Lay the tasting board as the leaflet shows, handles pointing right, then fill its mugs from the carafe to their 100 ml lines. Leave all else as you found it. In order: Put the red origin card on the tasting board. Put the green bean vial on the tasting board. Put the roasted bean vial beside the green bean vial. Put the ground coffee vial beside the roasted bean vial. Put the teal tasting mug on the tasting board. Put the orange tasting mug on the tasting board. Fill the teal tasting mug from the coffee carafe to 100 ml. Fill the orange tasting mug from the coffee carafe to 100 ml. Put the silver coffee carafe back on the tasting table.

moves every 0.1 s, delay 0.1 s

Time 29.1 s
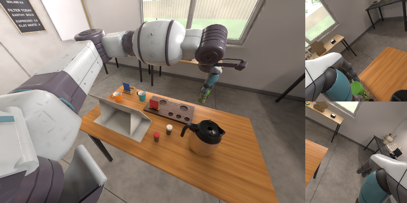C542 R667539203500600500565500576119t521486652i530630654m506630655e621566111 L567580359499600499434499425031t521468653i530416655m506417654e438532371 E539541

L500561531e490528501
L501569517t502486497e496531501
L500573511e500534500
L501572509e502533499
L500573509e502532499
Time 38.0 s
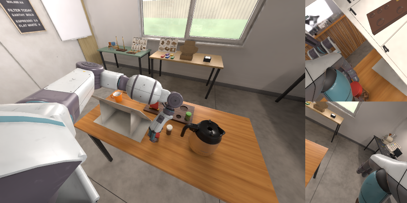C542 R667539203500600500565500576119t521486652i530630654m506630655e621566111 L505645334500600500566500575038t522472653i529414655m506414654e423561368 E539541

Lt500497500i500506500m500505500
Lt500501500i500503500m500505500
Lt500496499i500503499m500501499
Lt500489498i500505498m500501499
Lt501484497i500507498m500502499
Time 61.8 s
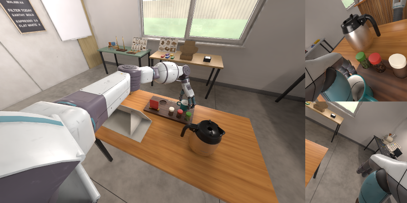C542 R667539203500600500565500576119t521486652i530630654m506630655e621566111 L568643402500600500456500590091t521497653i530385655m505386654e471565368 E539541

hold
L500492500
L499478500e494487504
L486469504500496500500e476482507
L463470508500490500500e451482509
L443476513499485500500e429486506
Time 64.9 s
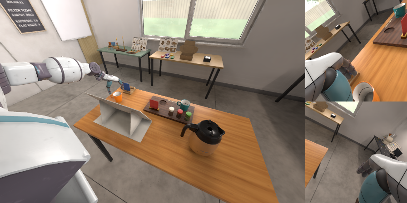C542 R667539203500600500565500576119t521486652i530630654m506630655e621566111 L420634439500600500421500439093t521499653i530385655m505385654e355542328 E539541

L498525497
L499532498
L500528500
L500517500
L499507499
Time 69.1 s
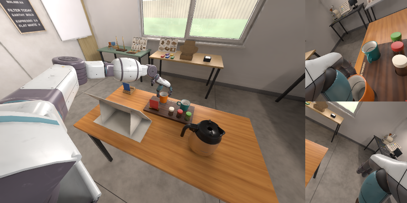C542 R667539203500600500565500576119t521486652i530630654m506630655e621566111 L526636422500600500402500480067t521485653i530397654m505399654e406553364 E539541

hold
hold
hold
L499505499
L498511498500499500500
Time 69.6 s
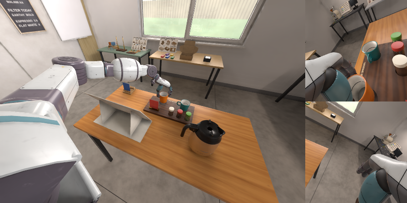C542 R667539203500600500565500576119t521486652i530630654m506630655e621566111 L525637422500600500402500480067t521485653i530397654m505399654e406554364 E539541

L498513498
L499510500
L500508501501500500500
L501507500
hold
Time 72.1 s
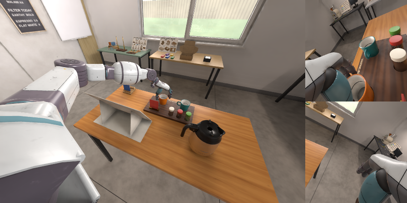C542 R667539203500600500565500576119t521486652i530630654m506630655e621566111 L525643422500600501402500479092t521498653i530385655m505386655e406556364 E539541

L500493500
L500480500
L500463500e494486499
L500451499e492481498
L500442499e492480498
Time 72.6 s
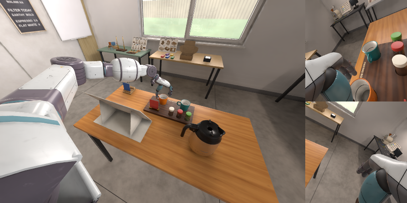C542 R667539203500600500565500576119t521486652i530630654m506630655e621566111 L525631422500600501402500479093t521499653i530385655m505386655e404551363 E539541

L500438500e495481499
L500436500e496482499
L500435500e497482499
L500436500e498482499
L500436500e502482501
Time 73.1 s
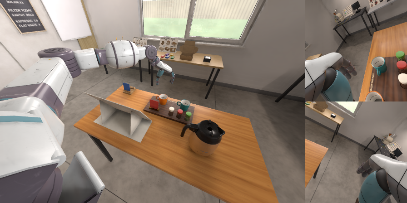C542 R667540203500600500565500576119t521486652i530630654m506630655e621566111 L525599422500600501402500479093t521499653i530385655m505386655e401542362 E539541

L500442500e503484501
L500454499e503488501
L500471500e503491501
L500487501
hold
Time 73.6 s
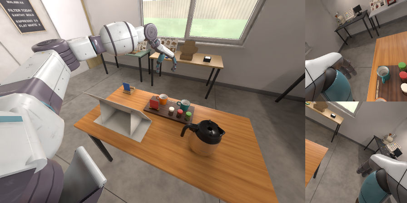C542 R667539203500600500565500576119t521486652i530630654m506630655e621566111 L525579422499600501402500479093t521499653i530385655m505386655e402536363 E539541

hold
hold
hold
B498497505
B496491513
B493484524
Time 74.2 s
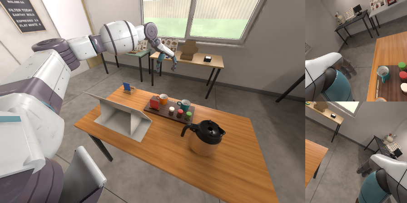C542 R667539203500600500565500576119t521486652i530630654m506630655e620566110 L525579421499600501402500479093t521499653i530385655m505386655e403536363 E539541

B491478533
B488473541
L501499498 B486469548
B485465554
B485462557
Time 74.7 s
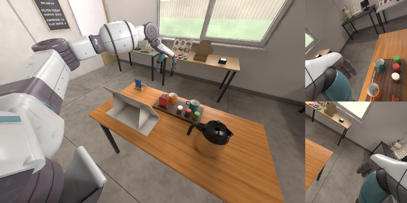C542 R667539203500600500565500576119t521486652i530630654m506630655e621566111 L525579422499600501402500479093t521499653i530385655m505386655e402536363 E539541

B484461559
B484461559
B484462558
B485464555
B487468550
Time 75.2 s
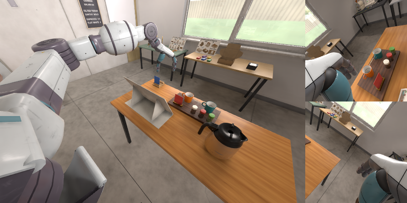C542 R667539203500600500565500576119t521486652i530630654m506630655e621566111 L525578422500600501402500479093t521499653i530385655m505386655e402536363 E539541

B489472543
B490477535
B492483526
B495490517
hold
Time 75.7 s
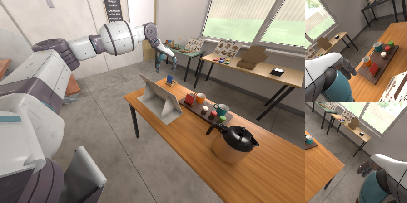C542 R667539203499600500565500576119t521486652i530630654m506630655e621566111 L525578422500600501402500479093t521499653i530385655m505386655e402537363 E539541

hold
hold
hold
hold
hold
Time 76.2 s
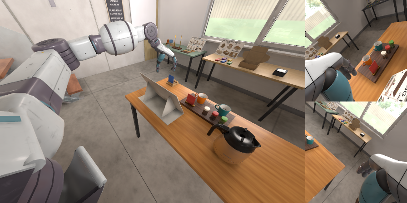C542 R667539203500600500565500576119t521486652i530630654m506630655e621566111 L525579421500600501402500479093t521499653i530385655m505386655e402536362 E539541

hold
hold
hold
Lt501499500i500499500
Lt525493501i501488497m501494500
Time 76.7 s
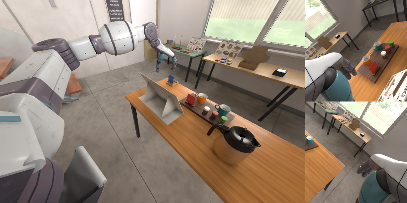C542 R667539203500600500565500576119t521486652i530630654m506630655e621566111 L525579422499600501402500479092t521499653i530385655m505386655e402536362 E539541

Lt557458493i503472492m501477499
Lt568426472i506451476m500453492
Lt542405451i506452468m500437474
Lt496413445i504471477m500459480
Lt478446465i502487488m501481486
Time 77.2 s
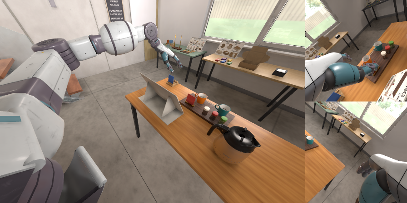C542 R667539203500600500565500576119t521486652i530630654m506630655e621566111 L525579422500600501402500479053t596397607i537327624m506319635e402536363 E539541

Lt482479487i501497497m501494494
Lt493496499i499511508m500502500
Lt501502502i497539519m500526514
Lt505505504i496561512m500557516
Lt506505503i497556498m500565502
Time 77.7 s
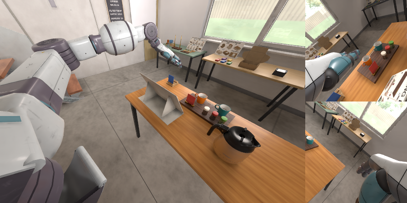C542 R667539203500600500565500576119t521486652i530630654m506630655e621566111 L525579422499600501402500479000t581379596i534377638m506361648e402536363 E539541

Lt505504501i499532493m500545494
Lt503502500
Lt501502501i500505498m500508496
hold
R500500503 L502498498500499499500i500502498
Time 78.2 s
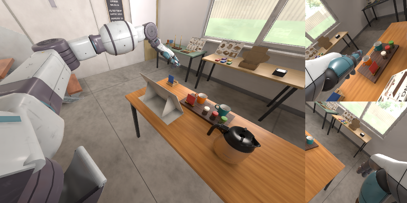C542 R667539203500600500565500576119t521486652i530630654m506630655e621566111 L525579422500600501402500479000t584382598i533399631m506394638e402536363 E539541

R500501516500498500500 L508492489498495496500
R501501532500496500500 L517486479496490492500
R502501550500494500500 L526484467492485487500
R502502562500492500500 L532488459489481484500
R501503567501491500500 L534500456486479481500e485505493
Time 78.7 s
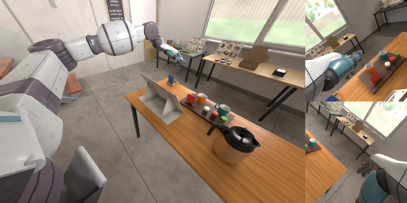C542 R668540222499600499559502581119t521486652i530630654m506630654e624547111 L535573409516598492409511460000t584382598i533400630m506395637e398537361 E539541

R501503566501492499500 L533512457484479480500e486506493
R501502562502493499500e503424521 L530519460484481481500
R501500558502493499500 L528517463485483482500
R502504554502493500500 L527520465486484483500
R503502552502493500500 L528517465485485484500
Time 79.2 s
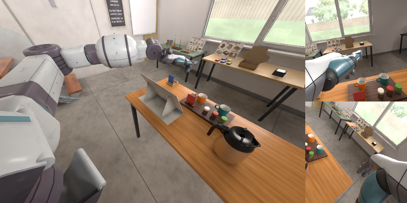C542 R670541251500600498548502588119t521486652i530630654m506630654e626508122 L551579388549585479433520428000t584382598i533400630m506395637e394542359 E539541

R502502552502494500500 L528518464485486485500
R502502555502494500500 L529520463483487485500
R501502560502493500500 L532521461481488484500e515529506
R502503564502492500500 L534523459480489484500e521536507
R502503566502492499500 L536524457479490484500e525544506
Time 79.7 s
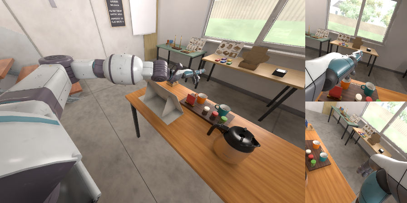C542 R671542283499600499536501593119t521486652i530630654m506630654e630490147 L569589366575558469457507410000t584382598i533400630m506395637e401554362 E539541

R503505566501492499500 L536527456478490484500e529549505
R502504565501493499500 L535525457478491484500e531555501
R502507564501494500500 L533529460480491485500e532563495
R501509565502496500500 L530538465483493486500e529570487
R501510563502497500500 L526546471487495487500e524571480
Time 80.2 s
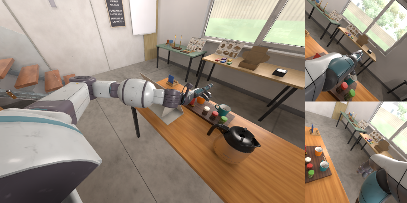C542 R673545312500600499527501596119t521486652i530630654m506630654e633485179 L584600347590528466469486406000t584382598i533400630m506395637e415583360 E539541

R501512551501498499500 L519555479491497490500e516567475
R501508536 L514557486495498492500e510561471
R500502517501499499500 L511558489497499493500e507557467
L509556489498500494500e505556463
R500500498501500500500 L508548491499500495500e504555459
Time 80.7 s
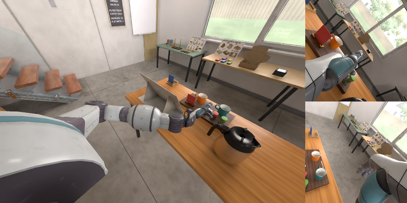C542 R674548328500600499524501597119t521486652i530630654m506630654e634486195 L592629338593512465468481407000t584382598i533400630m506395637e421612346 E539541

L506535494499499496500e502548461
L503519498e501529474
hold
L500500501
hold
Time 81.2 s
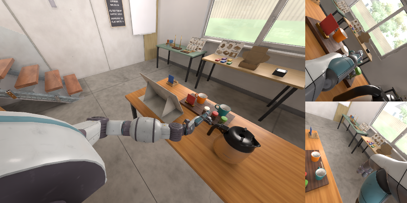C542 R674548328500600500524500597119t521486652i530630654m506630654e634487194 L594636337594509466468481407000t584382598i533400630m506395637e421625335 E539541

hold
hold
hold
L501499500
hold
hold
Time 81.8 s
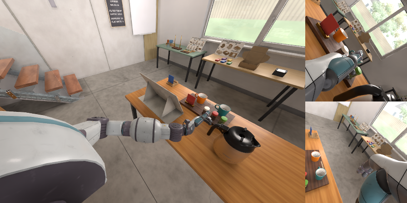C542 R674548328500600500524500597119t521486652i530630654m506630654e634487194 L594636337594509466468481407000t584382598i533400630m506395637e422625335 E539541

hold
L507500492i500508496m500510496e507508494
L514500484500501500500i499516492m501518491e514517488
L519500477i499516491m501517490e518522482
L517500478i500504498m500504498e517522480
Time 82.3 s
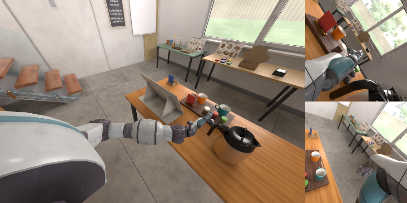C542 R674548328500600500524500597119t521486652i530630654m506630654e634487194 L598636332593509465467481407000t584382598i532414622m507411629e426630331 E539541

L514498480t499500500i500503498m500504497e514521479
L509500483t497499500i500504497m500504497e510519480
L505499489t495498500m500505496e506512486
Lt494497499i500505496m500505496e502505494
Lt502501501i500502498m500502498
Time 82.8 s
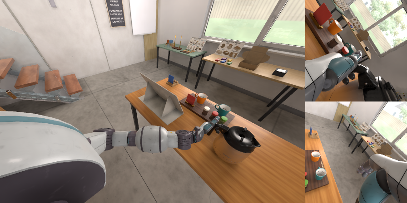C542 R674548328500600500524500597119t521486652i530630654m506630654e634486194 L602635325593509465467481407000t578380597i532421617m507418623e430637324 E539541

hold
hold
Li500508502m499509503
Li500509492m500510491
Li500509492m500510491
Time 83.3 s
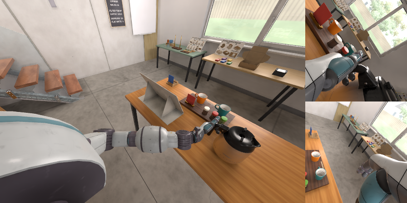C542 R674548328500600500524500597119t521486652i530630654m506630654e634487194 L602635325593509465467481407000t583382599i532428616m507425622e430637324 E539541

Li499508491m500509490
Li499507491m500508490
Li499506491m500507490
Li499505490m500506489
Li500504491m501505490
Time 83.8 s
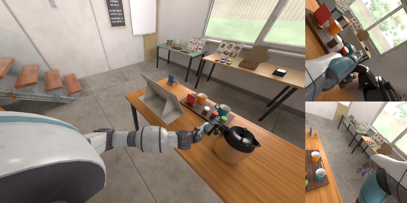C542 R674548328500600500524500597119t521486652i530630654m506630654e634487194 L602635325593509465467481407000t583382599i531438599m507438604e430637324 E539541

Li500504491m500504490
Li500503491m501503490
Li500502491m500503490
Li499501491m500502490
Li499501491m500501491
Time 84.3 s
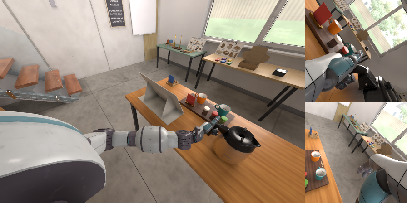C542 R674548328500600500524500597119t521486652i530630654m506630654e634487194 L602636325593509465467481407000t583382599i531444586m508442588e430637324 E539541

Li499500491m500503492
Li500500491m500505495
Li500501492m499508497
Li501501492m499508497
Li502500494m500508496
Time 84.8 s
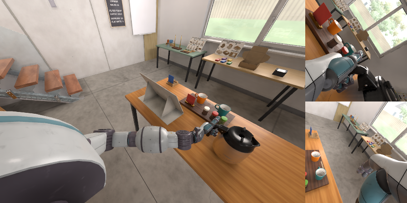C542 R674548328500600500524500597119t521486652i530630654m506630654e634487194 L602636325593509465467482407000t583382599i529449577m507450582e430638323 E539541

L500498499i503499502m500499502
L503492496i502499501m501498501
L508485492m500498499
R500500500 L511479489m500498498
L512478488i501498498m500498497
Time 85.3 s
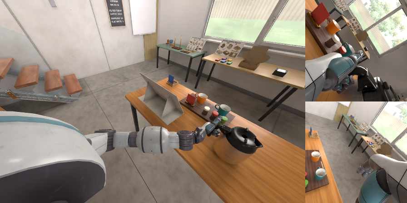C542 R674548328500600500524500597119t521486652i530630654m506630654e634486194 L605631322593508465467482407000t583382599i531450578m507449581e433638323 E539541

L511476489t497498499m500498497e515493512
L509475491t495497499i501499495m500499495e514491514
L506469494t495497499m500499495e513488517
L503466495t495498499m500499495e511486518
L501463498m500499495e509485518
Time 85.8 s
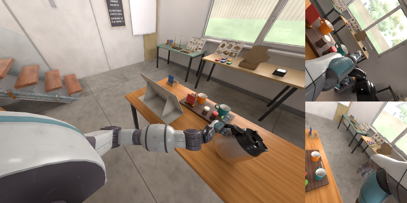C542 R674548328500600500524500597119t521486652i530630654m506630654e633487194 L609617318593509466468482407000t577379597i532451577m507446575e440635328 E539541

L500467498t496499499m500499495e507487515
L499480499t496498499m500498495
Lt496499499m500498495
Li501498496
Lm500498496
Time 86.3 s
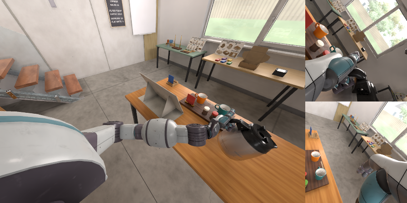C542 R674549328500600500524500597119t521486652i530630654m506630654e633487194 L609611318593510465467482407000t571377596i532451576m507446571e442632332 E539541

Lt499500500m500498496
L499497499498500499500
L499494500m500498496
L498484502499501499500
L498470506501501498500m500498496e503487515
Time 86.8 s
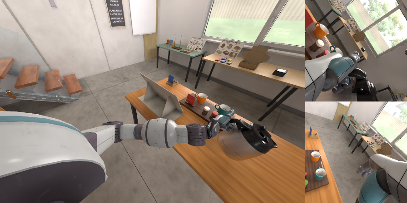C542 R674549328500600500524500597119t521486652i530630654m506630654e633487194 L609609318593509465467481407000t570377596i532451576m507446570e442631333 E539541

L498455509502501498500e505479522
L498446511502501497500m500498496e507474526
L497440513502501497500e507470528
L497442517502502497500e505468528
L498447527502502498500m500498496e501463530
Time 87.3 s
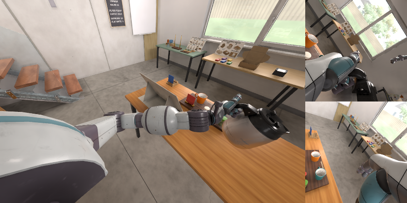C542 R674549328500600500524500597119t521486652i530630654m506630654e633487194 L609584324593507464465488407000t570377596i532451576m507446570e445618345 E539541

L499455538503502500500e496458530
L499471550503501502500e491456529
L500482556504501503500e487457526
L501492560503501504500e487458523
L501493560503501505500e489457520
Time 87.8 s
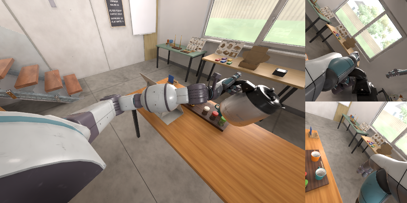C542 R674548328500600500524500597119t521486652i530630654m506630654e633487194 L610572351591513461462493408000t570377596i532451575m507446570e442598358 E539541

L501494560504501506500e492455519
L502494560506501507500e496452519
L503494560507501509500e500448519
L503493560507501510500e504445518
L504492560508500511500e508443515
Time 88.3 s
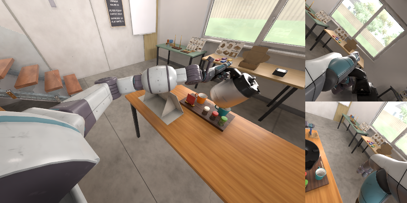C542 R674548328500600500524500597119t521486652i530630654m506630654e633486194 L613571377588527461460498409000t570377596i532451575m507446570e441574367 E539541

L504494560509500511500e512445512
L504498559510500511500e518448510
L504508555510500512500e519460506
L503523547509500511500e520478503
L503532536507500509500e520490501
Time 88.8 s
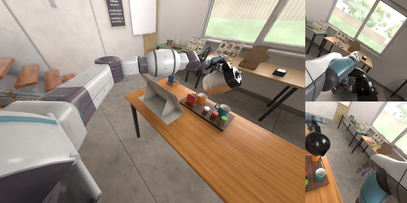C542 R674549328500600500524500597119t521486652i530630654m506630654e633486194 L617578406580549465457506410000t570377596i532451575m507446569e450554371 E539541

L501533525505499507500e517499501
L501522517504499505500e512501500
L499508508503499503500e506500500
Le502499500
L497496499
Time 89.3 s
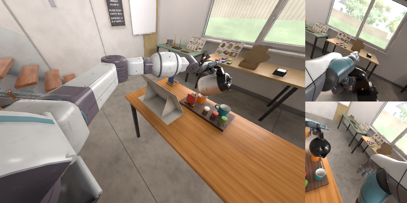C542 R674549328500600500524500597119t521486652i530630654m506630654e633486194 L618588412578554468457508410000t570377596i532451575m507446569e454554371 E539541

hold
hold
hold
L499496499501500502500
L498495498
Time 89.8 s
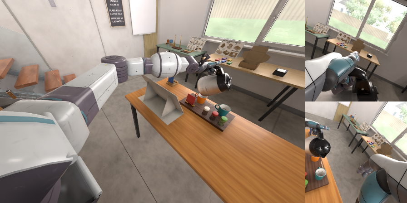C542 R674549328500600500524500597119t521486652i530630654m506630654e633487194 L617588412577555469457509410000t570377596i532451575m507446569e454555371 E539541

hold
hold
hold
hold
hold
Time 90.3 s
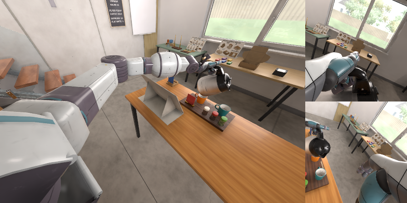C542 R674549328500600500524500597119t521486652i530630654m506630654e633487194 L617588412577556469457509410000t570377596i532451575m507446569e454554371 E539541

hold
hold
hold
L498495499
hold
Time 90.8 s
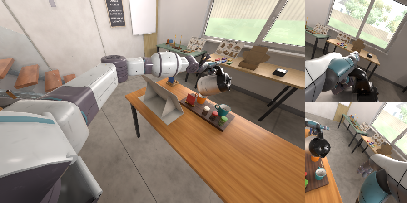C542 R674549328500600500524500597119t521486652i530630654m506630654e633487194 L617588412577556469457509410000t570377596i532451575m507446569e454554371 E539541

hold
hold
hold
hold
hold
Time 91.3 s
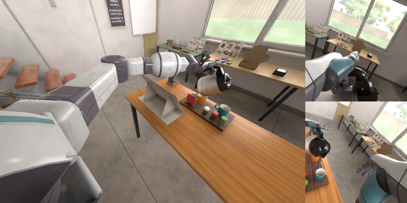C542 R674549328500600500524500597119t521486652i530630654m506630654e633487194 L617588412577556469457509410000t570377596i532451575m507446569e454554371 E539541

hold
hold
hold
hold
hold
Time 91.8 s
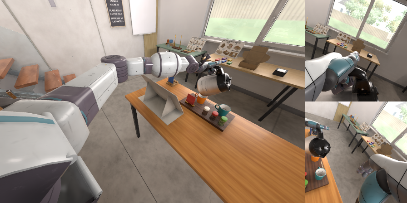C542 R674549328500600500524500597119t521486652i530630654m506630654e633487194 L617588412577556469457509410000t570377596i532451575m507446569e454554371 E539541

hold
hold
L503502494504500506500
L508508490509500510500
L512512486511500512500
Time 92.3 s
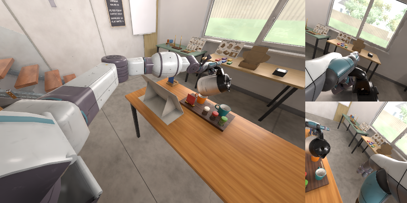C542 R674549328500600500524500597119t521486652i530630654m506630654e634487194 L619591411574561472457511411000t570377596i532451575m507446569e457554371 E539541

L512512487511500512500
L512511487511500513500e519495499
L510510489511500512500e519494499
L505504493508500508500e514494500
L501499496e506495500
